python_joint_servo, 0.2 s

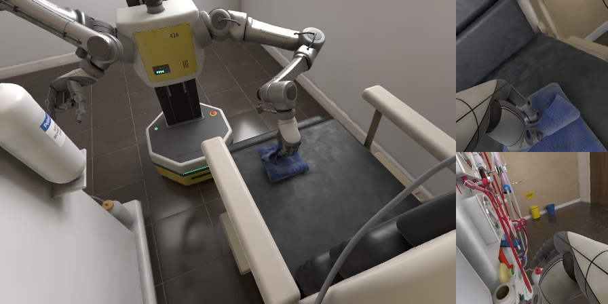R joints 145 64 -131 136 -90 103 31, 432 -344 869, 68 -36 -64, -46 -89 0, 39, tips 12 12 134, 16 89 135, 6 47 81, -11 43 71. L joints 43 72 -54 125 46 -72 67, 592 312 593, -10 0 -99, -99 -2 10, 1, tips 17 -39 135, 28 -55 136, 7 -58 137, -11 -51 131. Torso joints 388. Camera 1044 -33 1299, -59 16 -79, 32 94 -5
right.servo_j([2.539, 1.123, -2.287, 2.374, -1.563, 1.795, 0.533])
right.gripper.move(0.039)
right.move_thumb(0.012, 0.012, 0.134)
right.move_index(0.016, 0.089, 0.135)
right.move_middle(0.006, 0.047, 0.081)
right.move_ring(-0.011, 0.043, 0.071)
left.servo_j([0.747, 1.255, -0.936, 2.189, 0.810, -1.252, 1.177])
left.gripper.move(0.001)
left.move_thumb(0.017, -0.039, 0.135)
left.move_index(0.028, -0.055, 0.136)
left.move_middle(0.007, -0.058, 0.137)
left.move_ring(-0.011, -0.051, 0.131)
torso.move(0.388)

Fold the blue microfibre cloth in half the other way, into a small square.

right.servo_j([2.538, 1.122, -2.287, 2.374, -1.563, 1.795, 0.534])
right.move_thumb(0.012, 0.013, 0.134)
right.move_middle(0.007, 0.047, 0.081)
left.servo_j([0.737, 1.249, -0.940, 2.187, 0.797, -1.247, 1.179])
left.gripper.move(0.000)
left.move_thumb(0.021, -0.073, 0.118)
left.move_index(0.021, -0.037, 0.126)
left.move_middle(0.006, -0.045, 0.130)
